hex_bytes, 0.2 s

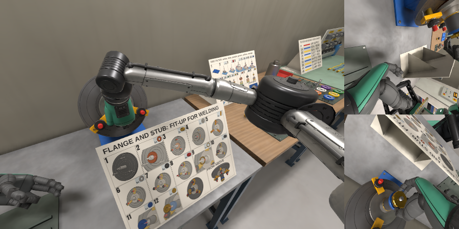R -167 293 399, -46 43 78, 22 90 -37, 42, tips 14 19 124, 24 76 125, 6 76 125, -10 40 59, -21 40 54. L -323 381 168, 94 -6 -32, -23 -83 -50, 75, tips 15 -2 124, 23 -92 126, 6 -91 125, -10 -40 66, -22 -39 60. Base. Head -10 36. Camera 544, 0 62 79, 100 -1 0

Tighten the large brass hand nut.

8148007FB810808CDAB8680080080080080080080080080080180B7EB7FD8117E6800800800800800800387800800800800800800800800800800800800800800800800800800800800
